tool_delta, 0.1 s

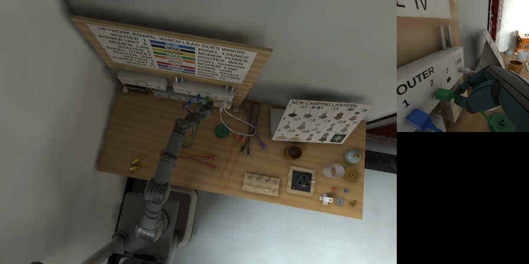R 61 1159 370, 12 64 76, 99 -7 -10, 0, tips 13 39 102, 20 44 105, 6 37 59. Base. Camera 1356, 1 98 19, 100 -1 0

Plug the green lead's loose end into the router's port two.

R503496502501500499500t502511495i497487494m500500497 B500500500
